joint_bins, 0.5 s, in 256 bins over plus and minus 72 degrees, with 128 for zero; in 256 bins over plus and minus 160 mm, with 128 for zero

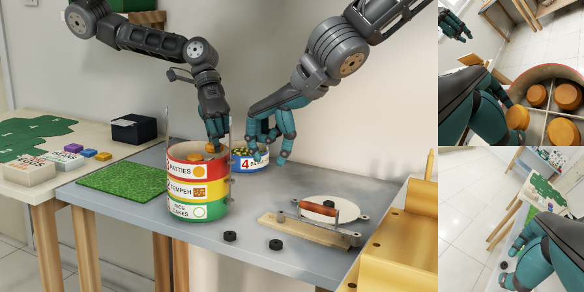R joints -55 92 -59 133 -84 -19 69, -99 -261 1001, 0 0 -100, 0 100 0, 16, tips 15 25 124, 15 69 126, 6 43 74, -10 41 66. L joints 18 33 -90 114 48 -54 -64, 91 -28 929, 8 -11 -99, 72 69 -1, 24, tips 15 -19 125, 15 -73 125, 7 -43 69, -10 -40 61. Torso joints 605. Base. Camera -814 -603 1294, 80 50 -33, 53 -85 0

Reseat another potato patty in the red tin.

128 128 128 128 128 128 128 43 128 128 128 128 128 128 128 128 128 128 128 128 126 125 127 116 130 136 122 25 128 128 128 128 128 128 128 128 128 128 128 128 128 128 128 128
